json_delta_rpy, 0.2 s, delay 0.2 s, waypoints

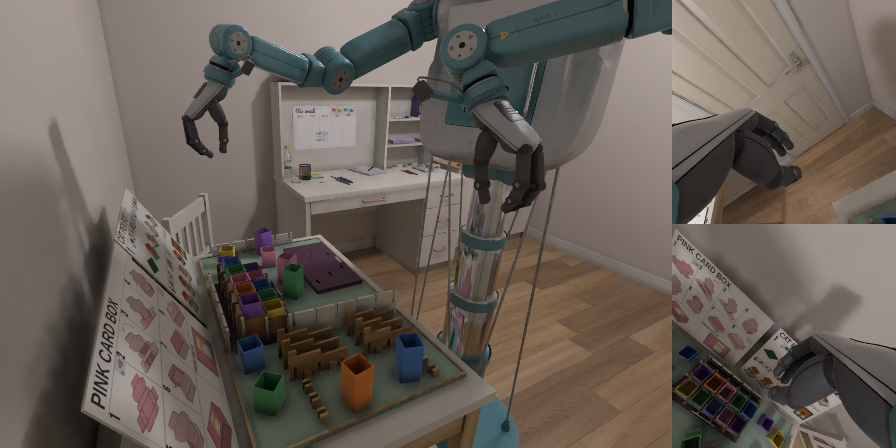R 595 -387 426, -23 8 -97, 91 -33 -24, 14, tips 15 32 124, 24 62 125, 6 61 126. L 456 173 413, 0 0 -100, -23 -97 0, 25, tips 15 -27 124, 24 -67 125, 7 -67 125. Base. Camera 979 347 564, -67 -64 -37, -69 72 2

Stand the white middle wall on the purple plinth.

{"right": {"position": {"x": -0.5, "y": 0.5, "z": -22.0}, "thumb": {"thumb_x": -0.2, "thumb_y": -0.3, "thumb_z": 0.1}, "index": {"index_x": -0.1, "index_y": 0.0, "index_z": 0.9}, "middle": {"middle_x": 0.0, "middle_y": -0.2, "middle_z": -0.4}}, "left": {"position": {"x": -0.4, "y": 0.4, "z": -22.2}, "thumb": {"thumb_x": 0.0, "thumb_y": -0.4, "thumb_z": -0.3}, "index": {"index_x": 0.0, "index_y": 0.9, "index_z": 0.0}, "middle": {"middle_x": -0.9, "middle_y": 0.0, "middle_z": 0.0}}, "base": {"forward": 0.0, "left": 0.3, "turn_left": 0.0}}
